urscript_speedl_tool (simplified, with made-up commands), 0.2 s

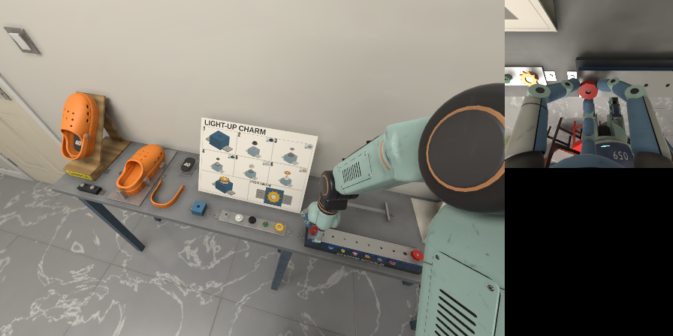R 211 667 306, 0 100 0, 71 0 -70, 32, tips 0 -24 146, 19 12 146, -22 11 146. Base. Camera 730, 0 76 65, 100 0 0

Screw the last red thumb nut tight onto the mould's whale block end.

speedl(in_tool([0.002, -0.002, -0.003, -0.01, 0.00, -2.24]), a=5)
rq_move(196)
set_thumb([0.000, 0.000, 0.000])
set_index([0.000, 0.000, 0.000])
set_middle([0.000, 0.000, 0.000])
set_base([0.000, 0.000, 0.00])
